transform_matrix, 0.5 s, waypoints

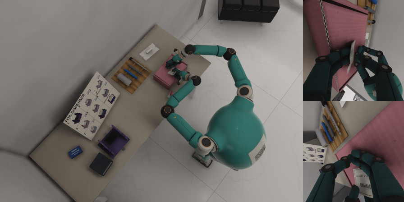R 675 -110 96, 36 57 -73, -39 -62 -68, 0, tips 0 -5 145, 12 3 145, -12 3 146. L 599 -97 110, 81 -3 -59, 59 -2 81, 16, tips 0 17 146, 12 -16 147, -12 -16 147. Base. Camera 128 660 1981, 23 -24 -94, -76 -65 -2
right matrix: 0.845 -0.393 0.363 0.675 -0.536 -0.620 0.573 -0.110 0.000 -0.679 -0.734 0.096; gripper: 0.000; thumb: 0.000 -0.005 0.145; index: 0.012 0.003 0.145; middle: -0.012 0.003 0.146
left matrix: 0.036 0.590 0.806 0.599 0.999 -0.016 -0.033 -0.097 -0.006 0.807 -0.591 0.110; gripper: 0.016; thumb: 0.000 0.017 0.146; index: 0.012 -0.016 0.147; middle: -0.012 -0.016 0.147
base: 0.000 0.000 0.000

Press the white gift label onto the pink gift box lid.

right matrix: 0.845 -0.396 0.360 0.687 -0.535 -0.618 0.576 -0.123 -0.006 -0.680 -0.734 0.128; thumb: 0.000 -0.003 0.144; index: 0.012 0.006 0.145; middle: -0.012 0.001 0.146
left matrix: 0.124 0.586 0.800 0.599 0.992 -0.068 -0.104 -0.096 -0.006 0.807 -0.590 0.119; middle: -0.012 -0.016 0.146
